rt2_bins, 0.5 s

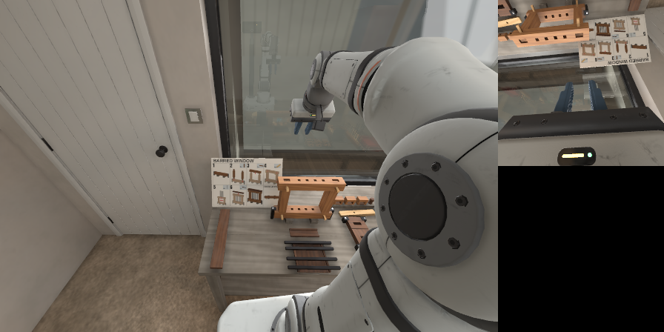R 521 -87 1349, 48 -6 -87, 12 99 0, 26. Base. Camera 9 142 1613, 78 -8 -62, -10 -100 0

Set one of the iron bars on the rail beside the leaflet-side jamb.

0 123 131 100 115 144 148 214 128 128 128
